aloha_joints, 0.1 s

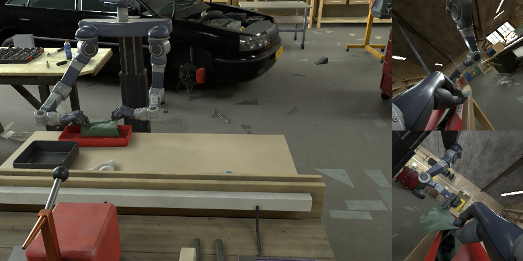R joints 59 38 -69 59 116 -104 -105, 395 -163 887, -15 70 -70, -15 68 72, 0, tips 15 38 125, 23 49 125, 7 49 126, -10 40 60, -21 40 54. L joints 75 -7 -70 88 80 -99 -95, 319 -32 892, -6 -77 -64, 4 64 -77, 0, tips 14 -41 126, 24 -49 125, 6 -48 126, -10 -43 56, -22 -42 51. Torso joints 618. Base. Camera 2271 531 1744, -90 -5 -43, -5 100 -1
[1.315, -0.124, -1.228, 1.534, 1.392, -1.721, -1.655, 0.00, 0.014, -0.041, 0.126, 0.024, -0.049, 0.125, 0.006, -0.048, 0.126, -0.010, -0.043, 0.056, -0.022, -0.042, 0.051, 1.023, 0.668, -1.197, 1.030, 2.016, -1.812, -1.827, 0.00, 0.015, 0.038, 0.125, 0.023, 0.049, 0.125, 0.007, 0.049, 0.126, -0.010, 0.040, 0.060, -0.021, 0.040, 0.054, 0.618, 0.000, 0.000, 0.000]

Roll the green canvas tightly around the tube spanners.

[1.315, -0.124, -1.228, 1.534, 1.392, -1.722, -1.655, 0.00, 0.018, -0.073, 0.112, 0.019, -0.034, 0.119, 0.004, -0.035, 0.118, -0.010, -0.043, 0.056, -0.022, -0.042, 0.051, 1.019, 0.672, -1.194, 1.013, 2.014, -1.818, -1.839, 0.00, 0.018, 0.067, 0.112, 0.019, 0.034, 0.118, 0.005, 0.037, 0.119, -0.010, 0.041, 0.057, -0.021, 0.040, 0.052, 0.618, 0.000, 0.000, 0.000]
